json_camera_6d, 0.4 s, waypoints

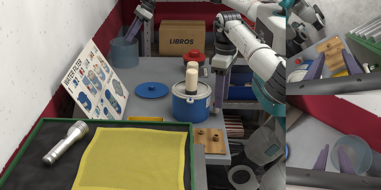R -73 -288 1778, -53 81 26, -28 -45 85, 28. L 254 15 1142, 3 88 48, -45 44 -78, 53. Base. Camera 1535, -3 -88 -47
{"right": {"position": [-0.073, -0.288, 1.778], "rotation": [-0.802, -0.372, -0.468, -0.285, -0.450, 0.846], "gripper": 0.028}, "left": {"position": [0.254, 0.015, 1.142], "rotation": [0.893, 0.192, -0.408, -0.450, 0.438, -0.778], "gripper": 0.053}, "base": [0.000, 0.000, 0.000]}

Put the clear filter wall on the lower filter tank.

{"right": {"position": [-0.071, -0.244, 1.802], "rotation": [-0.802, -0.372, -0.468, -0.285, -0.450, 0.846], "gripper": 0.028}, "left": {"position": [0.254, 0.015, 1.142], "rotation": [0.893, 0.192, -0.408, -0.450, 0.437, -0.779], "gripper": 0.053}, "base": [0.000, 0.000, 0.000]}
